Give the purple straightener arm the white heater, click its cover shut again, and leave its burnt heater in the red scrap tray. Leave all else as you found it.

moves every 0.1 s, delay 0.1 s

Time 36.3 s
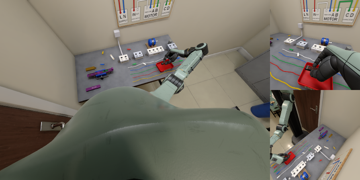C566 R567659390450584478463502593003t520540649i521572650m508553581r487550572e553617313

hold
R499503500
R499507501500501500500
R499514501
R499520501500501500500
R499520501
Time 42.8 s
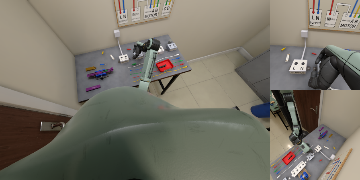C566 R494651404452588498503504600016t522531629i523580630m507552590r487548580e508646303

R478504502500517496500t500499500r500501500
R479504502500517496500t500502500i500498500m500500499r500500499
R479504502500517497500t500501500i500501500m500500501r500499500
R479504502499517497500t500502500i500501500m500500501
R479505502499517496500r500500501
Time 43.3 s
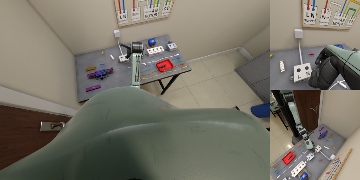C566 R483653406460591513536502593015t522532628i523579630m508553589r487549579e497650297

R479505503500517496500
R479505503500518496500
R479504503500518496500
R479504503500517496500
R480505503499517496500
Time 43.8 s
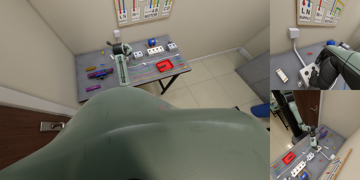C566 R472655408473593524566499575014t522533628i523580630m508553590r487548580e486650297

R481504503499517496500
R481505503500516496500
R480507503500515497500
R473515504500509498500
R467521506
